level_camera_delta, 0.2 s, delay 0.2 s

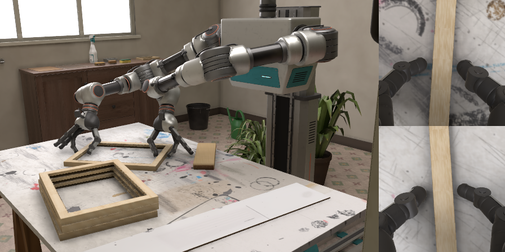R -415 491 1495, -12 84 -53, -98 -2 19, 34, tips 0 -27 145, 23 100 131, 0 25 147, -23 102 129. L -108 491 1441, -9 84 -54, -98 2 19, 33, tips 0 26 145, 23 -101 130, 0 -24 147, -23 -101 130. Base. Camera 511, -1 26 96, 100 2 0

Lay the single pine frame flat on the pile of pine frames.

R500500500500500500466t500518495i500498501m500473491r500495504 L500500500500500500486t500492499i500499499m500509499r500499499 B500500500
